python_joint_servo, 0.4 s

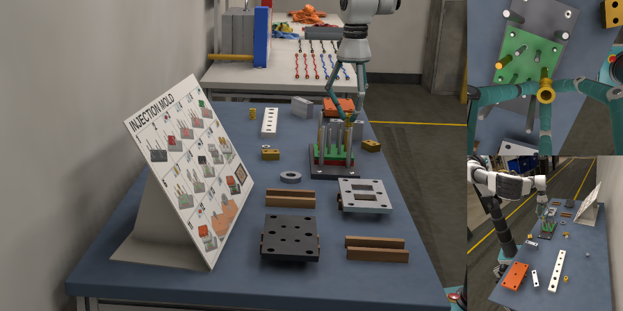R joints 87 45 -108 129 76 -76 -64, 436 -120 134, -1 1 -100, -86 51 1, 16, tips 0 -14 199, 13 8 199, -12 7 199. Torso joints 474. Base. Camera 1092 1216 532, -24 -91 -33, -97 25 1
arm.servo_j([1.527, 0.788, -1.885, 2.253, 1.324, -1.322, -1.111])
arm.gripper.move(0.016)
arm.move_thumb(0.000, -0.014, 0.199)
arm.move_index(0.013, 0.008, 0.199)
arm.move_middle(-0.012, 0.007, 0.199)
torso.move(0.474)
base.move(0.000, 0.000, 0.000)

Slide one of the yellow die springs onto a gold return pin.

arm.servo_j([1.510, 0.789, -1.895, 2.241, 1.303, -1.311, -1.116])
arm.gripper.move(0.001)
arm.move_thumb(0.000, -0.008, 0.197)
arm.move_index(0.003, 0.002, 0.194)
arm.move_middle(-0.002, 0.003, 0.196)
